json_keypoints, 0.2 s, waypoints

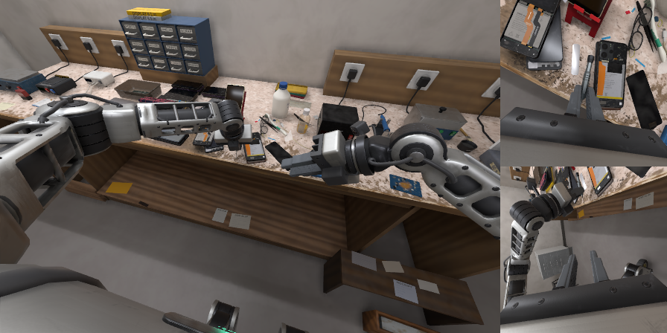R 404 6 194, 12 79 -60, 17 -61 -77, 25. L 581 200 56, 44 10 -89, 28 -96 3, 11. Camera 116 21 508, 64 18 -75, 27 -96 0
{"right": {"points": [389.6, -88.7, 266.3, 400.6, 19.9, 211.6, 408.2, -7.8, 176.8]}, "left": {"points": [528.2, 187.5, 163.5, 585.1, 184.8, 56.7, 576.4, 214.5, 55.9]}}

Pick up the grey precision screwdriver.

{"right": {"points": [389.9, -88.6, 266.4, 400.5, 20.0, 211.6, 408.2, -7.7, 176.8]}, "left": {"points": [526.1, 190.9, 156.0, 596.6, 180.8, 58.9, 592.4, 200.4, 55.9]}}
